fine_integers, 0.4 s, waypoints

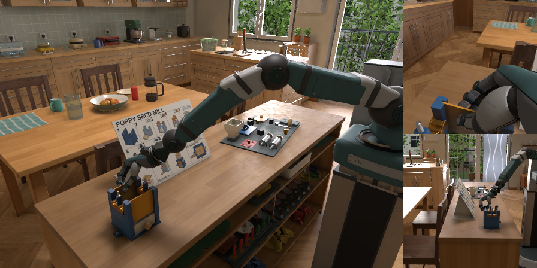R 565 -596 929, 61 1 -79, -5 -100 -5, 5, tips 14 37 125, 24 56 125, 6 57 125. Base. Camera 962 108 1474, -67 -61 -42, -67 74 1
56536,-59606,92908,-29397,1065,-10098,478,1443,3712,12469,2356,5637,12521,570,5744,12508,0,0,0

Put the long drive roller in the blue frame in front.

56561,-59619,93282,-29398,1066,-10113,1497,1542,3178,12454,2364,6175,12527,571,6190,12512,1,0,-3
